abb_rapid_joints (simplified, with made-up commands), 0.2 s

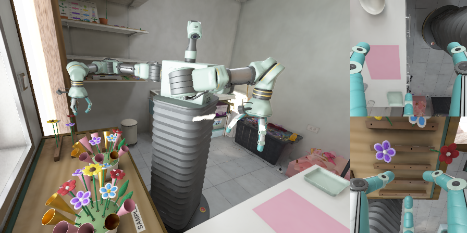R joints 92 85 -94 105 -126 105 -45, 388 -521 231, 4 -3 -100, -85 -53 -1, 59, tips 0 -38 146, 33 19 147, -32 19 147. L joints 93 -11 72 139 31 124 97, 254 400 325, 0 0 -100, 0 -100 0, 142, tips 0 82 147, 71 -41 147, -71 -41 147. Torso joints 453. Base. Camera 885 423 591, -81 -46 -36, -52 85 8
T_ROB_R: MoveAbsJ [92.1,84.7,-94.0,104.7,-125.9,104.7,-44.5], v10, fine, tool0;
T_ROB_R: g_MoveTo 59.4;
T_ROB_R: Set_thumb [0.0,-37.8,146.3];
T_ROB_R: Set_index [32.9,18.7,146.6];
T_ROB_R: Set_middle [-32.5,18.7,146.7];
T_ROB_L: MoveAbsJ [93.3,-11.1,72.3,139.2,30.9,123.5,97.1], v10, fine, tool0;
T_ROB_L: g_MoveTo 142.1;
T_ROB_L: Set_thumb [0.0,82.0,146.6];
T_ROB_L: Set_index [71.1,-41.0,146.5];
T_ROB_L: Set_middle [-71.1,-41.0,146.5];
Set_torso [453.2];
Set_base [0.0,0.0,0.0];

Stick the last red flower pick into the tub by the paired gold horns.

T_ROB_R: MoveAbsJ [89.9,84.3,-94.1,90.3,-123.1,102.5,-52.0], v300, fine, tool0;
T_ROB_R: g_MoveTo 58.9;
T_ROB_R: Set_thumb [0.0,-37.3,147.0];
T_ROB_R: Set_index [32.9,18.5,146.6];
T_ROB_R: Set_middle [-32.3,18.7,146.8];
Set_base [0.0,-0.1,0.0];
